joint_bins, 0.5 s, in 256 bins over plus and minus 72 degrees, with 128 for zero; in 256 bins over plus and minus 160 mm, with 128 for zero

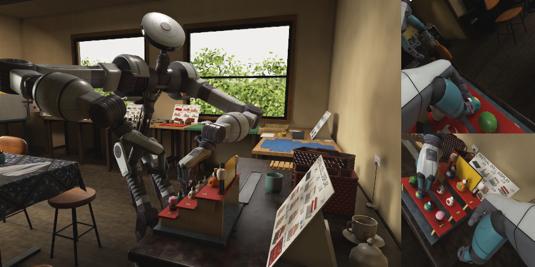R joints 84 87 -74 107 106 -45 -37, 595 -470 220, 0 0 -100, 69 73 0, 38, tips 21 18 153, 21 98 155, 9 55 93. L joints 89 19 -90 102 73 -47 -12, 530 -227 113, -2 -6 -100, 5 100 -6, 1, tips 22 -43 154, 24 -73 155, 9 -56 78. Torso joints 468. Base. Camera 1252 -967 496, -65 74 -15, 75 66 1

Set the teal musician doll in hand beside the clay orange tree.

128 128 128 128 128 128 128 81 128 128 128 128 128 128 128 128 128 128 128 128 128 128 128 128 11 127 134 129 127 122 129 128 128 128 128 128 128 128
